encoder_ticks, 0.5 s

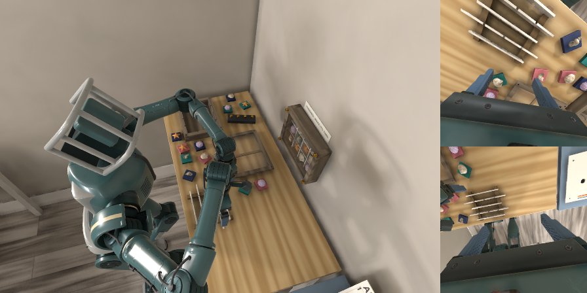R joints 131 53 -102 116 -59 98 -118, 358 -213 321, 0 0 -100, 0 -100 0, 110. L joints 92 15 -92 91 -88 89 -89, 448 6 142, 0 0 -100, -27 96 0, 82. Torso joints 353. Base. Camera 242 -619 1180, 17 60 -78, 96 -28 0
3536,2656,883,3368,1371,3166,707,110,3093,2221,1002,3083,1044,3055,1037,82,353,0,0,2048

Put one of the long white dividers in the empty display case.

3536,2657,883,3368,1371,3166,706,110,3054,2170,975,3107,1004,3019,1582,24,353,0,0,2048
